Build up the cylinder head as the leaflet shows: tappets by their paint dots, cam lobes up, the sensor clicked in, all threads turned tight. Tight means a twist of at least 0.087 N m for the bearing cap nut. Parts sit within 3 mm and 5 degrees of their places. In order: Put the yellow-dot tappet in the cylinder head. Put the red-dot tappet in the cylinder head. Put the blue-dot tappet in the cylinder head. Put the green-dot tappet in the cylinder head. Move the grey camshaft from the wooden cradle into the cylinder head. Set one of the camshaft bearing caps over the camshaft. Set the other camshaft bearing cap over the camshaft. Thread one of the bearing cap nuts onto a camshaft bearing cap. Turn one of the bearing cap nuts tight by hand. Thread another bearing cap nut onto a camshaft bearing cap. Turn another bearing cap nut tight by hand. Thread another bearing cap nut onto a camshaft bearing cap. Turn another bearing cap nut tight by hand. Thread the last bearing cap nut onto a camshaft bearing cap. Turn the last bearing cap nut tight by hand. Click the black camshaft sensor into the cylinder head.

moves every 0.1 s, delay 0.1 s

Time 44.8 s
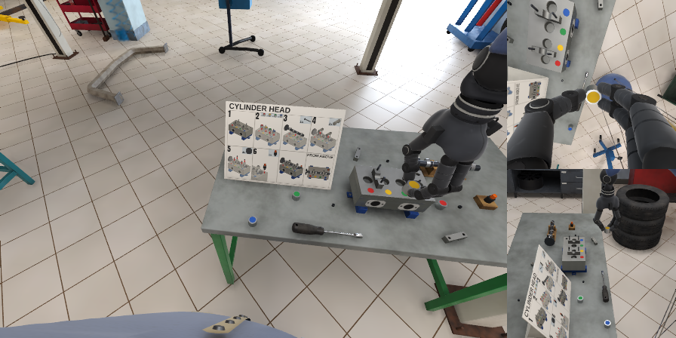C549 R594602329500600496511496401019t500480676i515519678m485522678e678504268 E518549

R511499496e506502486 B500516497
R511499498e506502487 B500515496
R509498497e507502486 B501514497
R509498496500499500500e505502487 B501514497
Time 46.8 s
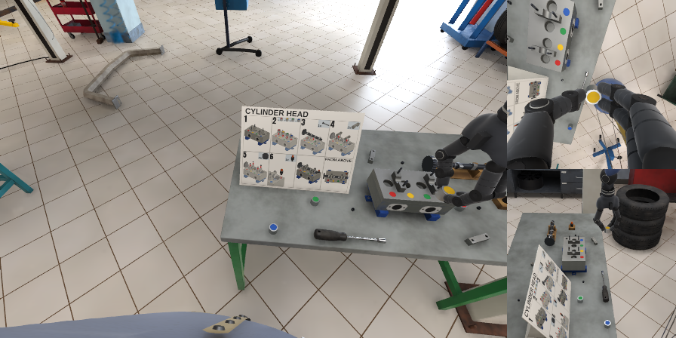C549 R611601325500600495514496401019t500480676i515519678m485522678e684503251 E518549

hold
hold
E490500
E464500
E432500
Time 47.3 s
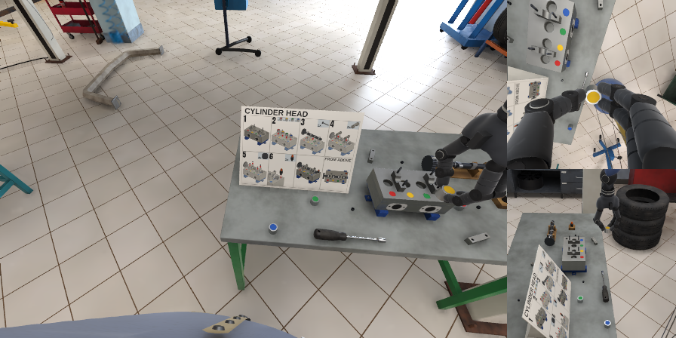C549 R611601326500600495515495401019t500480676i515519678m485522678e684502253 E518549

E407500
Ri500495499m500488496 E401500
E416500
E447500
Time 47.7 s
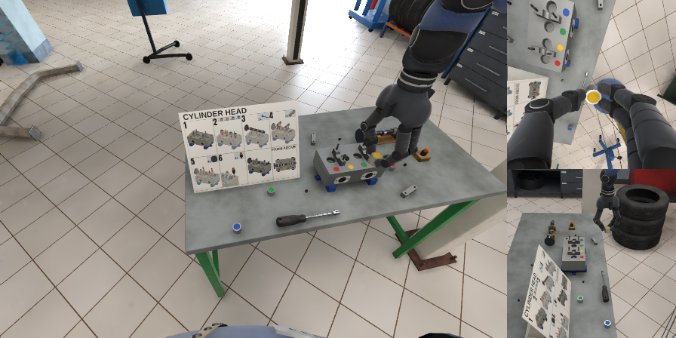C549 R573601356501600496546495412019t500480676i515519678m485522678e666502311 E499549

hold
hold
hold
hold
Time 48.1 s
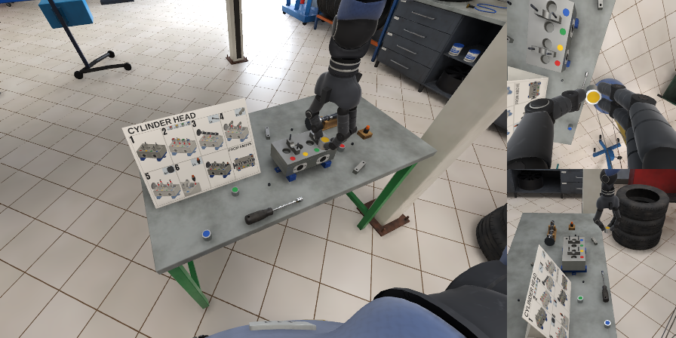C549 R549601367502600496562495421019t500480676i515519678m485522678e649502339 E488549

hold
hold
R499491500e500492495
R499483504e498479490
R497483515e492472491
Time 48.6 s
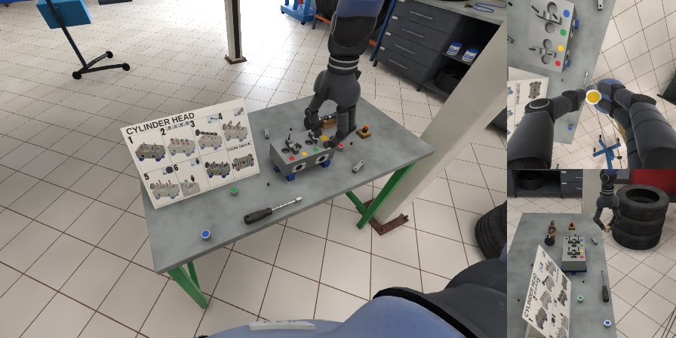C549 R549600367502600496562495422019t500480676i515519678m485522678e648501339 E488549

R495491528e484469496
R494507541e474466502
R494524547e466469509
R495538549e468489520
